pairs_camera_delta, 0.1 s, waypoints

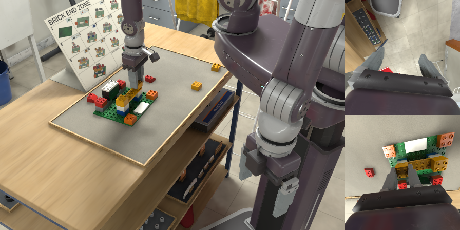R -129 -119 1337, -1 78 62, -43 56 -71, 30. L 179 150 733, -1 78 62, 49 55 -68, 94. Base. Camera 832, 1 -78 -62

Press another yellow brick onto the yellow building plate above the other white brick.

R: position x=-2 y=+2 z=+1 rotation rx=+0.3 ry=+0.2 rz=+0.2 grip=-9 | L: position x=+0 y=+0 z=+0 | base forward=+0 left=+0 turn_left=+0.0
